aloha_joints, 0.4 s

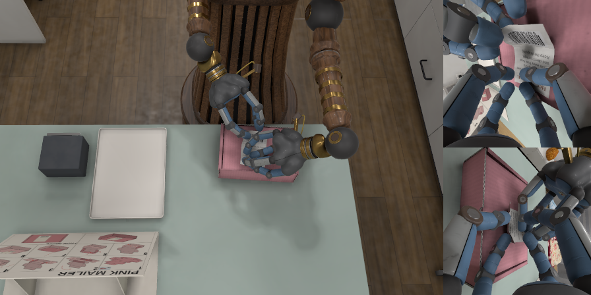R joints 7 -30 -11 118 44 -42 8, 507 -33 961, 71 54 -45, 70 -61 36, 38, tips 0 -29 179, 28 0 179, 0 29 179, -30 2 179. L joints -35 15 35 84 40 -102 -48, 592 -37 942, -13 -74 -66, -60 59 -54, 19, tips 0 19 178, 19 0 179, 0 -19 179, -18 0 178. Torso joints 572. Base. Camera 1035 -171 2040, -40 4 -92, 2 100 4
[-0.610, 0.258, 0.609, 1.467, 0.703, -1.776, -0.843, 0.10, 0.000, 0.019, 0.178, 0.019, 0.000, 0.179, 0.000, -0.019, 0.179, -0.018, 0.000, 0.178, 0.117, -0.519, -0.191, 2.055, 0.767, -0.728, 0.135, 0.19, 0.000, -0.029, 0.179, 0.028, 0.000, 0.179, 0.000, 0.029, 0.179, -0.030, 0.002, 0.179, 0.572, 0.000, 0.000, 0.000]

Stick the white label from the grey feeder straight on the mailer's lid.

[-0.609, 0.257, 0.609, 1.446, 0.695, -1.767, -0.852, 0.19, 0.000, 0.038, 0.185, 0.019, 0.000, 0.179, 0.000, -0.019, 0.179, -0.050, 0.003, 0.188, 0.015, -0.534, -0.031, 2.036, 1.067, -0.825, -0.079, 0.19, 0.000, -0.029, 0.179, 0.028, 0.000, 0.179, 0.000, 0.029, 0.179, -0.032, 0.000, 0.179, 0.571, 0.000, 0.000, 0.000]
